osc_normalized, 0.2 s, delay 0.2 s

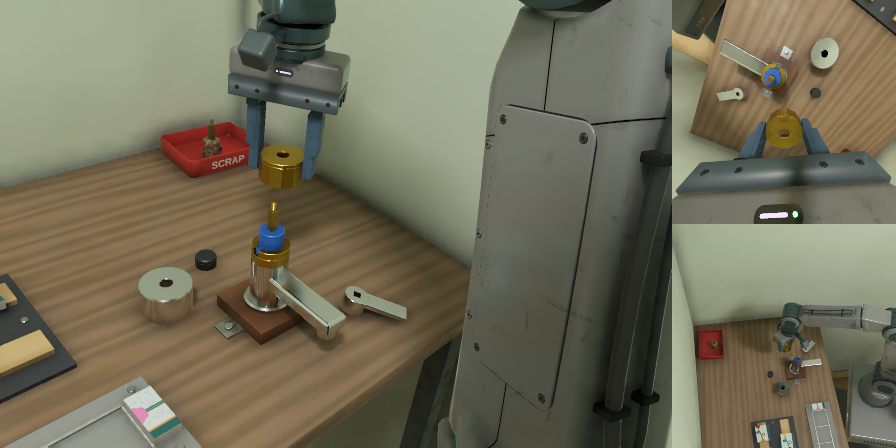R 490 -34 155, 1 0 -100, 63 78 1, 48. Camera -28 205 452, 72 -44 -54, -45 -88 12

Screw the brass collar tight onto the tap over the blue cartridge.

[-0.123, 0.067, -0.063, -0.006, 0.008, 0.081, 0.31]
